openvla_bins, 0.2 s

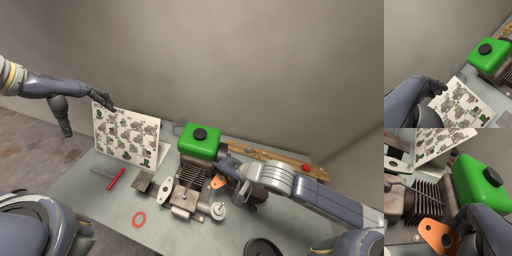R 124 205 523, -1 68 73, -63 -58 52, 28, tips 16 17 107, 16 77 108, 6 44 65, -10 41 58, -22 41 52. L -271 -23 346, 0 68 73, -56 61 -56, 96, tips 15 12 123, 21 -106 124, 4 -106 125, -13 -107 122, -28 -104 102. Base. Head 5 47. Camera 674, 0 -68 -73

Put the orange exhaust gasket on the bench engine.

92 132 121 128 111 109 35 128 128 128 128 128 128 128 128 128 128 128 128 128 128 128 128 128 128 128 128 128 255 128 128 128 128 128 128 128 128 128 128 128 128 128 128 128 128 128 128 128 128
